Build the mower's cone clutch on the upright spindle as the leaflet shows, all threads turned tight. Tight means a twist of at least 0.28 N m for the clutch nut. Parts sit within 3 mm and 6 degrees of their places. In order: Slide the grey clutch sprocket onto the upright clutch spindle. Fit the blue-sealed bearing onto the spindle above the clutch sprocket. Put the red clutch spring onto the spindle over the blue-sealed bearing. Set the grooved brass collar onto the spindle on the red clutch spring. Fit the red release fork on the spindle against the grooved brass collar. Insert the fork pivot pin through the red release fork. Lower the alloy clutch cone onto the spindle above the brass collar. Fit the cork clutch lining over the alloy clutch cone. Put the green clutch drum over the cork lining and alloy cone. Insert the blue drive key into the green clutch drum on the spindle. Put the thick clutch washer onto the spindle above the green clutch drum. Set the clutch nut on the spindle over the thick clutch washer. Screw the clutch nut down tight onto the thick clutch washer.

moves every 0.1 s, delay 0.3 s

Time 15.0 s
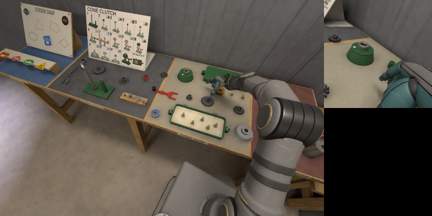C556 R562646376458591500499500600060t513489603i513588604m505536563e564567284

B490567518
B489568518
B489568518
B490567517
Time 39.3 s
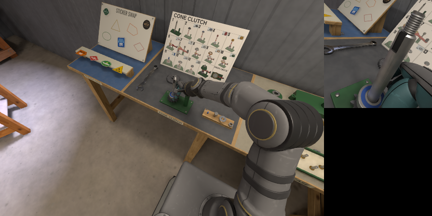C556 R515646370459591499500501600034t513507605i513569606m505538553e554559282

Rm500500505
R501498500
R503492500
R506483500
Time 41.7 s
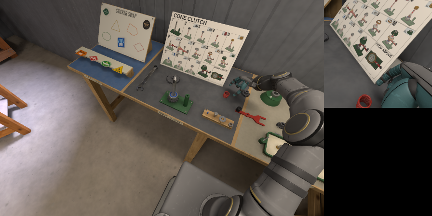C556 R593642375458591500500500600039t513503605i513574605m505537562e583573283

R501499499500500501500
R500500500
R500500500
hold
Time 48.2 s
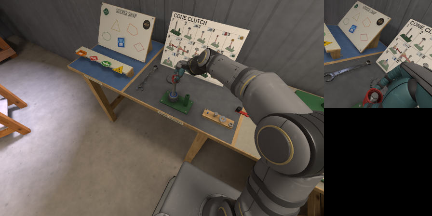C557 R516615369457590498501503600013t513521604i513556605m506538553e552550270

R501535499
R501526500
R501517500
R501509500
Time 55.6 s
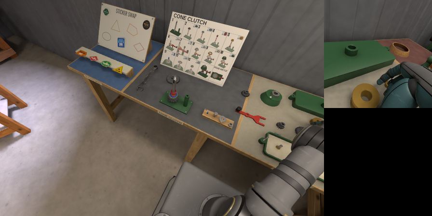C556 R690653332500591542600500500042t512501605i513576606m506536562e595586280

hold
hold
hold
Rt500503500i500497500
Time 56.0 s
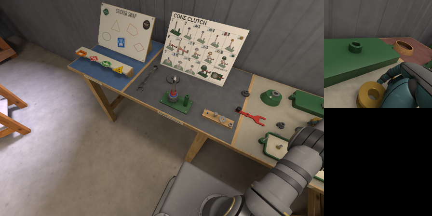C556 R690656334500591542600500500042t512501605i513576606m506536562e596589281

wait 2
Rt500503500i500497500
Ri500497500
Rt500503500i500497500
Ri500497500
Rt501503500i500497500
Ri500497500
Rt500503500i500496500
Rt500503500i500496500
Rt500504500i500495500
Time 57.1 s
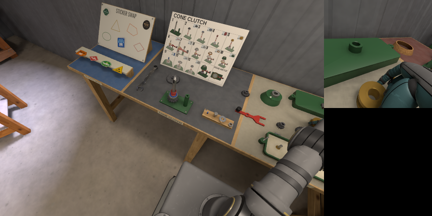C556 R690656334500591542600500500032t513508605i513569606m506536562e596589281

Rt500504500i500495500
Rt500504500i500500499
Ri500496499
Rt500508499i500491498m500500498
Rt500513498i501485498m500500497
Rt501513498
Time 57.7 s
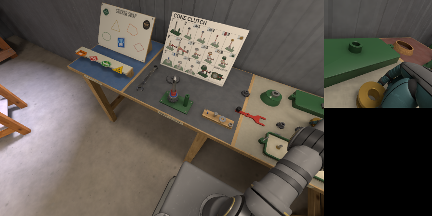C556 R690656334500591542600500500027t513511605i513565605m506536562e596589281

R500498499t501514498i502485498m500500497
R500497499m500500497
R499494500
R498490500m500500497
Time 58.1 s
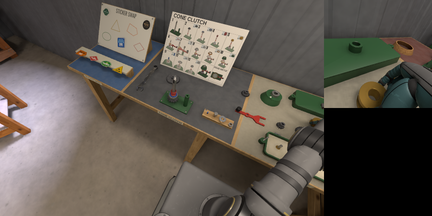C556 R690656334500591542600500500024t512513605i512563605m506537559e596589281

R490486503500499500500
R478482506500497500500
R462479510500495500500m500500498
R449476513500493500500
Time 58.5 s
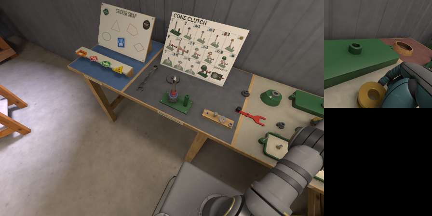C556 R689654334500591542600500500024t512513605i513563605m506537556e595588281

R440475514500492500500
R435476515500491501500
R433476516499491501500m500501499
R432476516499491501500
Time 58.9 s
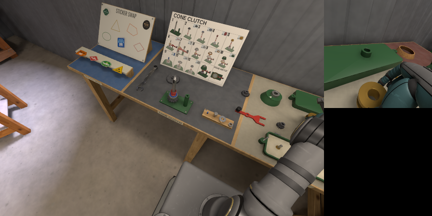C556 R677648337498590543600500505024t512513605i513562605m506537554e589578281

R433476516500492500500
R433477516500492500500
R433478516500492501500
R433478516500491501500
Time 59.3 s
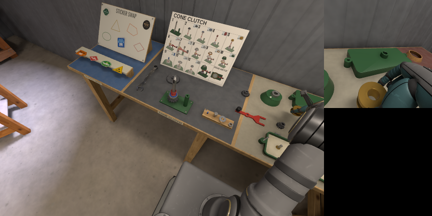C556 R656640342494591542599500515025t512513605i513562605m506537553e577564278

R433478516499491501500
R434478516500491500500
R433479516500491500500
R433480515500491501500
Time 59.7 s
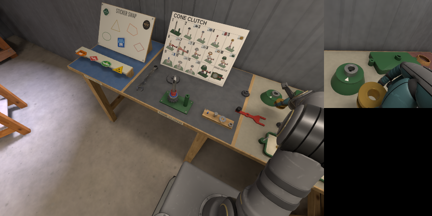C556 R634633347490590541597500524025t512513605i513562606m506538553e563556275

R432481514500491501500
R431483513500491501500
R430484513500490500500
R430484513499490500500e471497482
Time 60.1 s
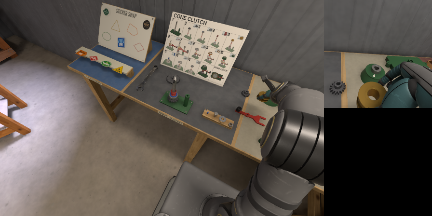C556 R612626352486590540594500533025t512513605i513562606m506538553e551551269

R430484513500490500500e472498483
R430484512500490500500e474499484
R430484512500490501500e477500485
R430484512500489501500
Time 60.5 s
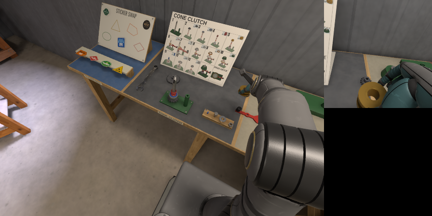C556 R589621356482591538590500543025t512513605i513562606m506538553e541549263

R431484512500489500500
R431484512500489500500t502514498
R431484512500490500500
R431484512500490501500
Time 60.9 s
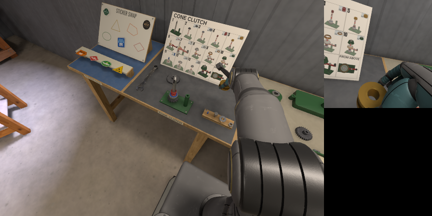C557 R569614359478590536585500552025t512513605i513562606m506538553e535547257

R433485511500490501500
R436485511500490501500
R445487509500491500500
R457490507500493500500
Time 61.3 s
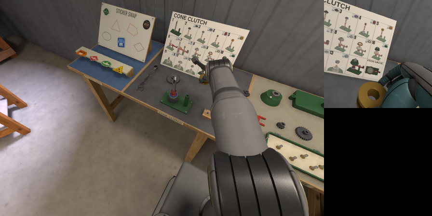C557 R546609363474591533579500562025t513513605i513562606m506538553e528548255

R472494504
R486496502
R495498501
hold
